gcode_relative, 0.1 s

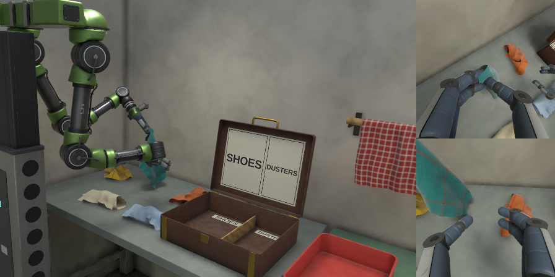R 499 -207 975, 79 21 -58, 24 -97 -2, 44, tips 0 -31 146, 12 30 147, -12 30 147. L 600 -12 1106, 45 -37 -81, -63 -77 0, 0, tips 0 6 143, 12 -8 146, -12 -8 145. Base. Camera -783 -1378 1532, 80 56 -23, 58 -81 5

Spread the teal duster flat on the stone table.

T1 G91 G1 X1.2 Y8.8 Z3.3 A0.7 B-1.3 C1.7 S43.8
T2 G91 G1 X8.1 Y1.8 Z11.4 A-0.4 B-1.2 C1.9 S0.0
